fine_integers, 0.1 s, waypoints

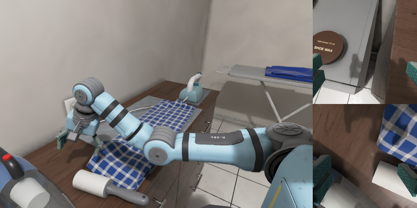R 606 -177 124, 34 -3 -94, -91 -27 -32, 100. L 557 212 130, 68 0 -73, 0 -100 0, 120. Camera 229 183 512, 27 -86 -43, -95 -31 2
60597,-17707,12414,-23273,17676,-4327,9999,55690,21199,12980,-29206,-12,-11514,12000

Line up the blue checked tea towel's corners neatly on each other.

60653,-16893,12190,-23364,17122,-4558,9997,55711,21124,13066,-29198,-3,-11524,12000
